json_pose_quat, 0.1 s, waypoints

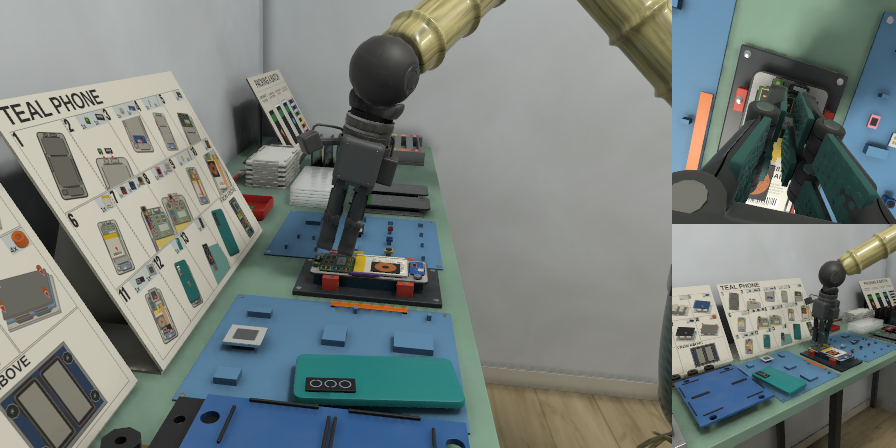R 625 222 65, 19 7 -98, 35 -94 0, 8. Camera 309 859 338, 42 -84 -34, -89 -46 4
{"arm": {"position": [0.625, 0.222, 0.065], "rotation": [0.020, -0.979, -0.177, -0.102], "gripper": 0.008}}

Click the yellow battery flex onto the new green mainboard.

{"arm": {"position": [0.625, 0.221, 0.052], "rotation": [0.020, -0.978, -0.182, -0.102], "gripper": 0.000}}
